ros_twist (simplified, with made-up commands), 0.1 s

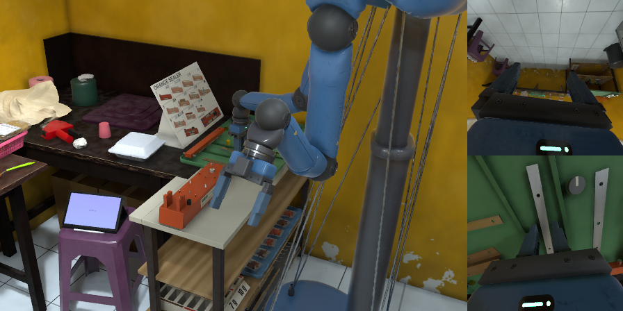R 441 -405 31, 0 1 -100, 33 95 1, 28. L 227 543 355, 23 51 -83, -91 41 0, 94. Base. Camera 18 1402 932, 22 -87 -45, -97 -25 2

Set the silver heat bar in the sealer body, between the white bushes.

right_twist: {linear: {x: 0.001, y: 0.001, z: -0.046}, angular: {x: 0.00, y: 0.00, z: 0.00}}
right_gripper: {position: 0.028}
left_twist: {linear: {x: 0.000, y: 0.000, z: 0.000}, angular: {x: 0.00, y: 0.00, z: 0.00}}
left_gripper: {position: 0.094}
cmd_vel: {linear: {x: 0.000, y: 0.000}, angular: {z: 0.00}}
